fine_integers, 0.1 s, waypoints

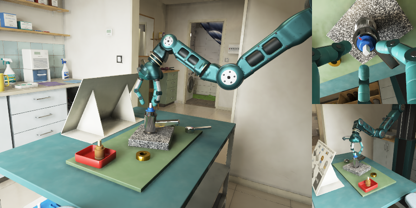R 628 13 178, 0 0 -100, -88 -48 0, 43, tips 0 -30 152, 26 15 153, -26 15 152. Camera 266 819 371, 38 -90 -22, -92 -39 4
62800,1260,17832,27034,-16002,-56,4323,0,-3033,15223,2578,1488,15265,-2568,1483,15231

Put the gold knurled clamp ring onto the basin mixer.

61623,4004,19832,28139,-15165,1025,6200,0,-3927,15216,3369,1989,15262,-3363,1986,15229
